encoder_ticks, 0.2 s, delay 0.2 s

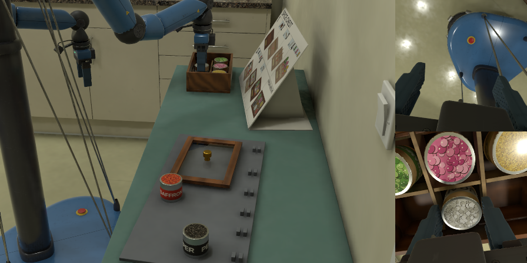R joints -22 24 76 0 -101 51, 546 -28 911, 0 0 -100, -48 -88 0, 55. L joints 0 -44 124 0 -81 0, 165 216 827, 0 0 -100, 0 -100 0, 94. Torso joints 761. Base. Camera -162 -1616 1542, 35 81 -46, 92 -40 1
1798,2326,2918,2047,899,2625,55,2049,1553,3464,2048,1127,2046,94,761,0,0,2048

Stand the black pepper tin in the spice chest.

1802,2328,2982,2047,834,2621,55,2049,1553,3464,2048,1127,2047,94,762,0,0,2048
